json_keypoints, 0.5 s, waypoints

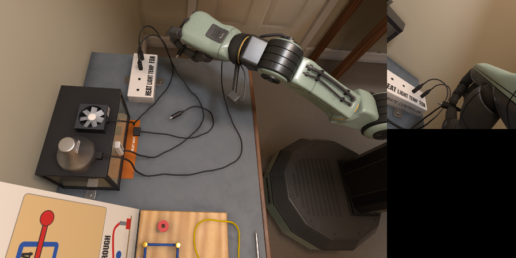R 790 -193 939, 36 -48 -80, 78 -31 54, 0, tips 23 43 128, 25 67 131, 8 54 76, -14 52 67. Camera 795 263 1423, -7 -42 -90, -100 -1 8
{"arm": {"points": [746.2, -135.6, 1035.1, 781.9, -190.0, 933.7, 797.5, -196.3, 944.6], "thumb": [22.5, 42.7, 128.3], "index": [24.6, 67.0, 130.5], "middle": [8.3, 54.1, 76.0], "ring": [-13.7, 51.7, 67.5]}}

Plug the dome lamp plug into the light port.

{"arm": {"points": [782.9, -96.1, 1016.8, 835.4, -172.9, 940.4, 852.5, -167.6, 949.4], "thumb": [23.5, 51.0, 124.3], "index": [25.6, 59.9, 126.7], "middle": [8.3, 54.2, 76.1], "ring": [-13.7, 51.7, 67.4]}}
